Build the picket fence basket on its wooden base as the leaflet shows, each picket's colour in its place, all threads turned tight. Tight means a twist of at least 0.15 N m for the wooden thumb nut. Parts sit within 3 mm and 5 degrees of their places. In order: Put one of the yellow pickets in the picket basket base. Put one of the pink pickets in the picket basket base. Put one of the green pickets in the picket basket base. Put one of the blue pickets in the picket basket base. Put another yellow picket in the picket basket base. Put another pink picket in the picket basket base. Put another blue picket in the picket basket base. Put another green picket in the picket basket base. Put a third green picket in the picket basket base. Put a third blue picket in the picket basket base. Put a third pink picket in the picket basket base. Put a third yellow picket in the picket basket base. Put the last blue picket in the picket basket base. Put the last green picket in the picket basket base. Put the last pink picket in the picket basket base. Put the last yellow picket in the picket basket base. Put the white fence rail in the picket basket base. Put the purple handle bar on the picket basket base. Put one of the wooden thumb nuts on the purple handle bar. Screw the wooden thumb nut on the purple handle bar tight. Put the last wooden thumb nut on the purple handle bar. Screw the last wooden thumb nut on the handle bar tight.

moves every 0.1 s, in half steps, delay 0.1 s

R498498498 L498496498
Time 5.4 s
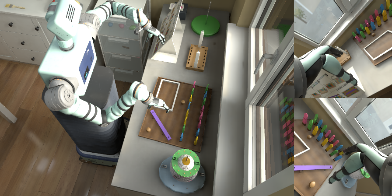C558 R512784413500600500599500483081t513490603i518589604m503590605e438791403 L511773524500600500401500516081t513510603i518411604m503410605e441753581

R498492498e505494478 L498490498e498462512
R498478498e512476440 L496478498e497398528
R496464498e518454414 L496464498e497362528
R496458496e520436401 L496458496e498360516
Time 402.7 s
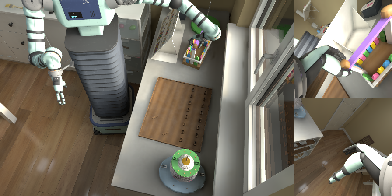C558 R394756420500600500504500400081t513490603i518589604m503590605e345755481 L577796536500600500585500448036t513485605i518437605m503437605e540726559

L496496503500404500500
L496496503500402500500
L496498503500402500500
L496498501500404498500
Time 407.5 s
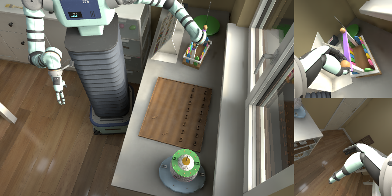C558 R394756420500600500504500400081t513490603i518589604m503590605e345755481 L577796536500600500494500400024t513479604i518443605m503442605e531735569

Lt499498500m500501500
L496498503500496500500t500499500i500501500m500501500
L496498503500490500500t500501500i500499500m499500500
L498498500500468500500i500498500m500499500
L498498500500444500500t500502500i500497500m500497500
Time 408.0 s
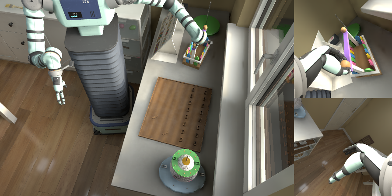C558 R394756420500600500504500400081t513490603i518589604m503590605e345755481 L577796536500600500496500400025t514480605i518443606m503442605e531734568

L498496500500422500500t500502500i500497500m500497500
L498496502500406500500t500504500i500495500m500495500e538458466
L498494502500400500500
L498494502498398500500t499503500
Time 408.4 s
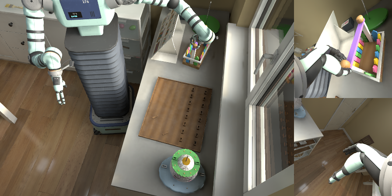C558 R394756420500600500504500400081t513490603i518589604m503590605e345755481 L577796536500600500543500410030t513482605i518440606m503439605e538728562

L498494502498398500500
L496496503500398500500e498504498
L496496501500400500500
L496496501500400500500
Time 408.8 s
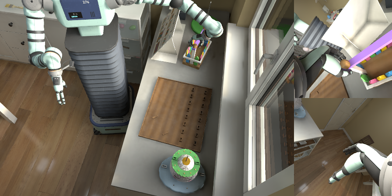C558 R394756420500600500504500400081t513490603i518589604m503590605e345755481 L577796537500600500595500468036t513485605i518436606m503436605e540725559

L496498503500400498500
L496498503500400498500
L496496503498398500500
L495496503498398498500
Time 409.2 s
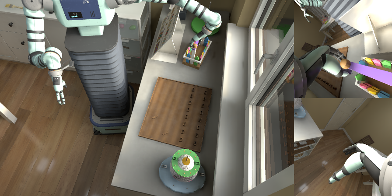C558 R394756420500600500504500400081t513490603i518589604m503590605e345755481 L577796536500600501585499553037t513485605i518436606m503436605e536725570

L496498501500400498500
L496498501500400498500
L496496501500398498500
L496496499498402498500e440492559
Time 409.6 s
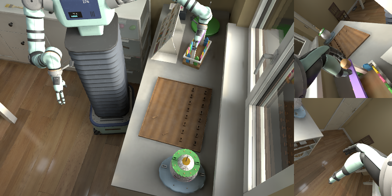C558 R393756421500600500504500400081t513490603i518589604m503590605e345755481 L577796537499600501522499597037t513485605i518436606m503436605e524725586

L496496499497416496500e445508542
L496498499499434496500e450522526
L497496496499462496500
L497496496500488498500
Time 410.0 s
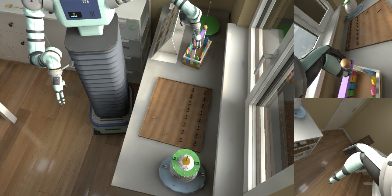C558 R393756421500600500504500400081t513490603i518589604m503590605e345755481 L576796537499600501464499593037t513485605i518436606m503436605e513725596

hold
hold
L498496498500502500500t500496500i500504500m500503500e493512497
L496496501500504500500t500493500i500506500m500505500e491518496
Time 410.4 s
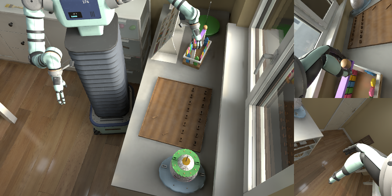C558 R394756420500600500504500400081t513490603i518589604m503590605e345755481 L576796537500600500454500589037t513485605i518436606m503436605e512726596

L496496501500504498500i500506500m500505500e491518496
L498498498500504500500t500497499i500502499m500501499e493516495
L498498498500506500500t500496499i499504499m500501500
L498496500500506500500t500499500i500503500m500502500
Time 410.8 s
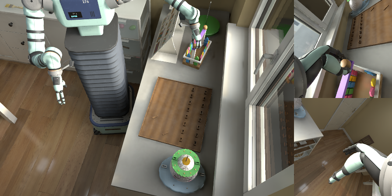C558 R393756420500600500504500400081t513490603i518589604m503590605e345755481 L576796536500600500456500590026t513480605i518441606m503441605e510729596

L498496500500506500500t500497500i500503500m500501500
L498496500500512500500t500493499i500506499m500502500
L498496500500534500500t501490497i500508498m500502499
L498498500500558500500t500493498i500506498
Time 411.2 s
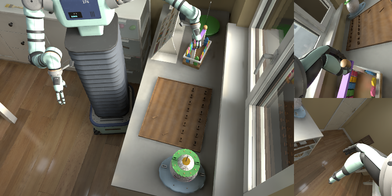C558 R394756420500600500504500400081t513490603i518589604m503590605e345755481 L576796537500600500461500592025t513479605i518441606m503442605e511730595

L498498500500578500500t500496499i500504499m500500499
L498496500502592500500
L498496500502598500500t501493498i499507498m501502499
L500496500500600500500t501491498i499509498
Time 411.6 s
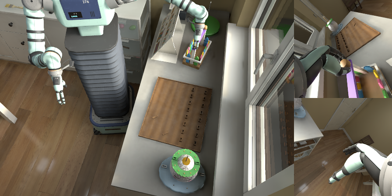C558 R394756420500600500504500400081t513490603i518589604m503590605e345755481 L576796537500600500509500600024t512478604i518441605m503441605e520731587

L500496500500600500500m500503500
L500496500502600500500m500503500
L500496500504600499500t500491498
L500496500504600499500
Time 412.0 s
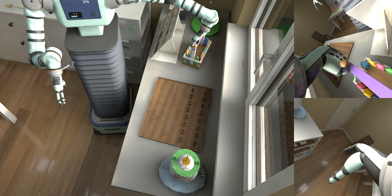C558 R394756420500600500504500400081t513490603i518589604m503590605e345755481 L576796537500600499582501557023t513477604i518442605m503442605e533729571

L498496500502600500500
L498496500502602500500t500493498i500506498
L498496500504600497500t500493499i500505499
L498496500504600497500t500494499m500501500
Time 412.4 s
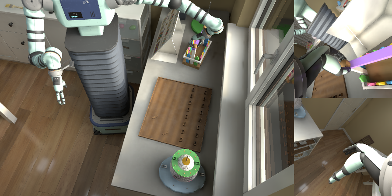C558 R394756420500600500504500400081t513490603i518589604m503590605e345755481 L577796537500600499599500483023t513478604i518443605m503442605e539728560

L498496500502600500500e501496504
L498496500500600500500t499494499e501490514
L498498500500600500500t499496499i500503499
L498498500500596500500t499497499m500501499
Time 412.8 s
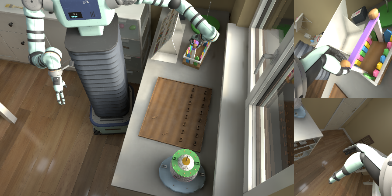C558 R394756420500600500504500400081t513490603i518589604m503590605e345755481 L577796536500600500558500419024t513478605i518443605m503442605e538727561

L498498500500584500500i500501500m500500499
L496496501500566500500
L496496503500536498500t500493499i500504500m500502500
Lt500489498i500507499
